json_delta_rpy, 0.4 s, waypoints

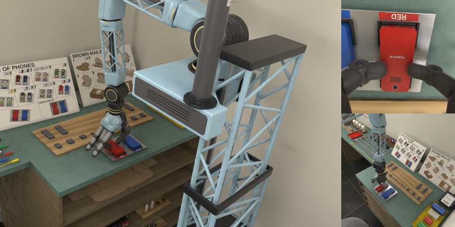R 533 -6 37, -1 0 -100, 3 100 0, 28, tips 0 -28 158, 30 123 158, 0 23 161, -30 119 162. Camera -554 894 1022, 57 -67 -49, -70 -70 13

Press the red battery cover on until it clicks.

{"arm": {"position": {"x": 0.8, "y": -1.4, "z": -2.8}, "rotation": {"roll": 0.0, "pitch": -0.1, "yaw": 0.1}, "grip": 0.14, "thumb": {"thumb_x": 0.0, "thumb_y": 3.3, "thumb_z": -1.4}, "index": {"index_x": 0.0, "index_y": 0.9, "index_z": -1.4}, "middle": {"middle_x": 0.0, "middle_y": -5.6, "middle_z": -2.0}, "ring": {"ring_x": 0.0, "ring_y": 5.6, "ring_z": -5.6}}}
